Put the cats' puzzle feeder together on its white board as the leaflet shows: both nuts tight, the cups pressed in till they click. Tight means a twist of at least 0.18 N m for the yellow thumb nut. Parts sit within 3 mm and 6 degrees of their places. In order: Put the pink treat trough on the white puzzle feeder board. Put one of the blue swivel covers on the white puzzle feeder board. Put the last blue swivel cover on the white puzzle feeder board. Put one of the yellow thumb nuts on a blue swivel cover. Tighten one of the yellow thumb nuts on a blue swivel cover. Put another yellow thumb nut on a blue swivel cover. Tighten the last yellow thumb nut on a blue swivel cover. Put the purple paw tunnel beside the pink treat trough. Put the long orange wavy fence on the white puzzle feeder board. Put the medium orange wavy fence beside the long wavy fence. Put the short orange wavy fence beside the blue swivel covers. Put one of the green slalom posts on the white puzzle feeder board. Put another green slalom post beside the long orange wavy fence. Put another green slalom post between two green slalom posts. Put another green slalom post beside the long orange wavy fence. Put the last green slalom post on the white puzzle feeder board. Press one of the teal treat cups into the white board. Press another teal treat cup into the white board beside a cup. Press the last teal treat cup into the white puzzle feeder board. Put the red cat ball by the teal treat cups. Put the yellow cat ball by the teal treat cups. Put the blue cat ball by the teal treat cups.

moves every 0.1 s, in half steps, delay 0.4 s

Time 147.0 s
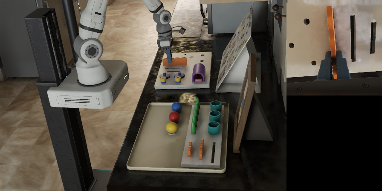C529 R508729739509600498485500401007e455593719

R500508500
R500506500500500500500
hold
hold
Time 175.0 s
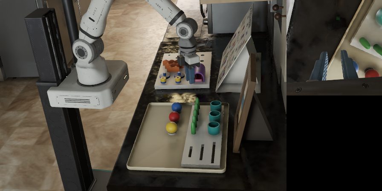C529 R527712644500600500537500407023e462597678

R502518496499500498500
R500506500
hold
hold
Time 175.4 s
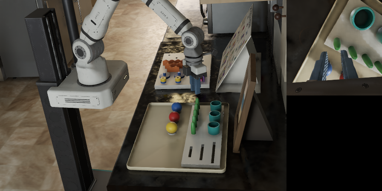C529 R530716631499600500542500409023e466602671

R500500500
R500500500500500500507
hold
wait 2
R502502499
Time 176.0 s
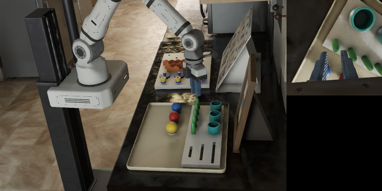C529 R530717631500600500542500409023e467603670

R505508496
R506518495
R503528498
R500540500
R500550500
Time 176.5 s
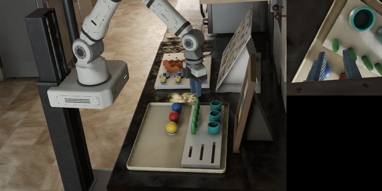C529 R530718631500600500542500409030e468603670

R500552500
R499544498
R497528500
R500512500
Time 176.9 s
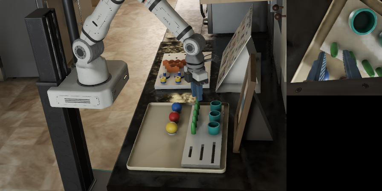C529 R531724631500600500542500409030e471607668

hold
R500500500
hold
R500500500499500498470
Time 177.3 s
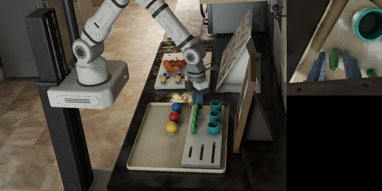C529 R531732630500600500542500409030e474610666

R500500500
R498500501500500500500
hold
hold
hold
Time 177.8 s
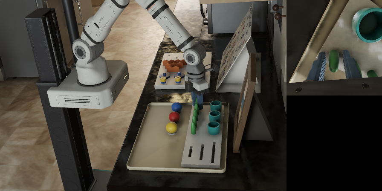C529 R531732630500600499542499409024e474609666

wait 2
R501496502
R501486502
R501472502
R500446507
R499426518
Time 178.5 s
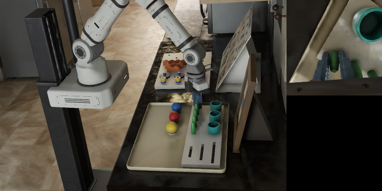C529 R531732631500600500542500409016e474609666

R499420548500502500500
R498430577501504502500
R499450598501510502500
R498470610501514502500
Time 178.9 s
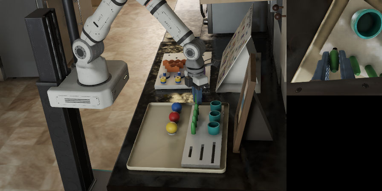C529 R531725631500600499542499409016e471607668

R497488615500516500500
R498496617500516500500
R498500617500516500500
R497500615502516499500
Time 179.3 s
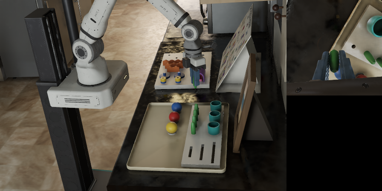C529 R531712650500600499536500407016e463597681

R495500616503516500500
R496500618503516500500
R498500617500516500500
R498502617500516500500
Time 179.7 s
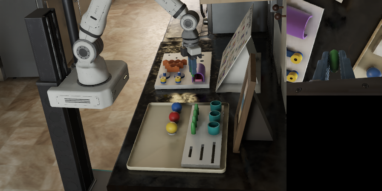C529 R530712674500600499526499403016e460594691

R498500617502516499500
R498500617503516500500
R500500616503516500500
R500500616500516500500
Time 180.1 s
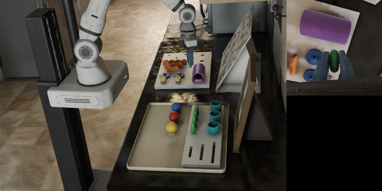C529 R529712698500600499514499401016e459593700

R498500617500516500500
R496502618502516499500
R498502617502516499500
R500504616502516499500
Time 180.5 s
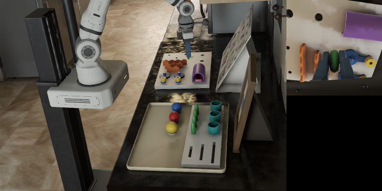C529 R529712721500600499503499400016e459593709

R500512616501514502500
R499526611501512502500
R498546594500510500500
R499562571502506499500
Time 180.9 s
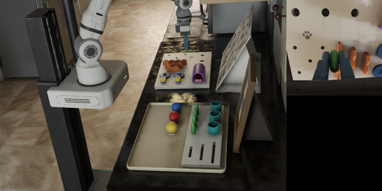C529 R529712745500600499492499400016e461595719

R500558540
R501542514
R500520500
hold
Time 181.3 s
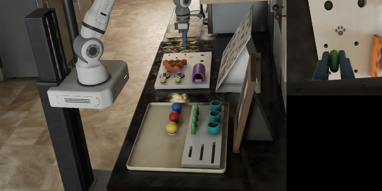C529 R528720765500600499485499401016e467602730

hold
hold
R498502501
R498506501
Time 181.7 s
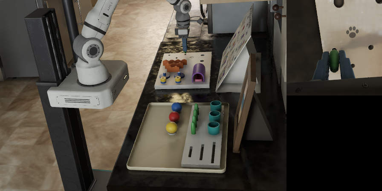C529 R528726766500600500485500401016e469604732

R496508501
R497510500
R500512500
R500512500
R500512500
R500512500
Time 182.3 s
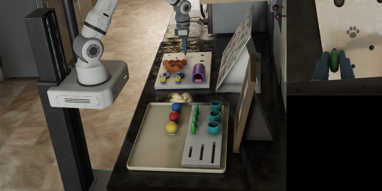C529 R528727766500600500485500401016e470605733

R500512500
R500510500
hold
hold
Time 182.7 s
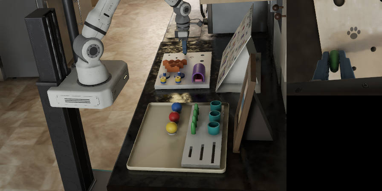C529 R528730766500600500485500401016e471606734

R500500500
hold
hold
hold
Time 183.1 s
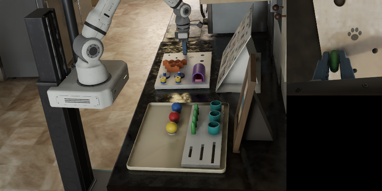C529 R528731766500600500485500401016e471606734

R500500500500500500515
R500500500500500500514
hold
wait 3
R500494500
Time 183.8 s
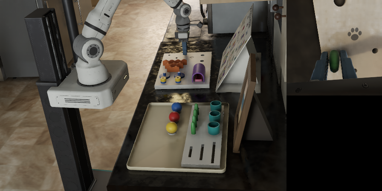C529 R528731766500600500485500401025e471606734

R500484500
R500462500
R500432500
R501408492
R500400473
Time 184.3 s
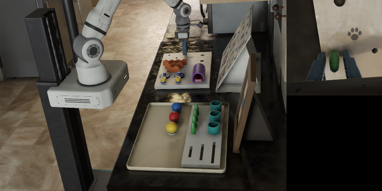C529 R528730766500600500485500401030e471606734

R500414447500498500500
R500446417498492501500
R500478394498490501500
R500496384500486500500
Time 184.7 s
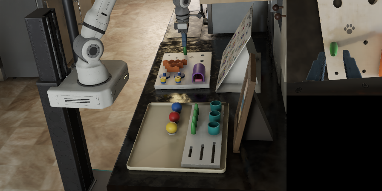C529 R528716765500600500485500401030e466601730

R501502382500486500500
R500504380500486500500
R501506382498486501500
R501504382498484501500
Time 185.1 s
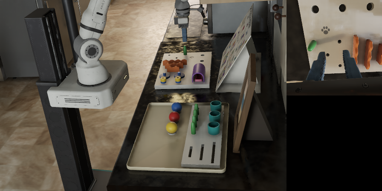C529 R528706745500600500491500400030e458594718

R501504382498484501500
R499504383500484500500
R501504382499486498500
R501504382497486500500
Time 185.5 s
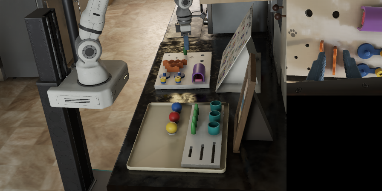C529 R528707724500600500500500400030e456592711

R501504382497484500500
R502506383498484501500
R504504382500486500500
R502504380500486500500
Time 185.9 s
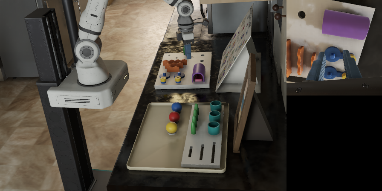C529 R528708697500600500512500401030e456591700

R501506382499484498500
R501506382497484500500
R501506382497486500500
R501504382498486501500
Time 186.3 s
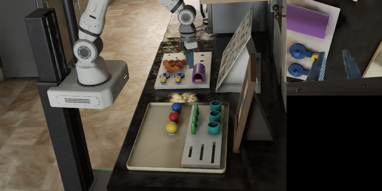C529 R528709673500600501523501403030e458593691

R501506382500484500500
R502508383500484500500
R502512386497488500500
R502520393497492500500
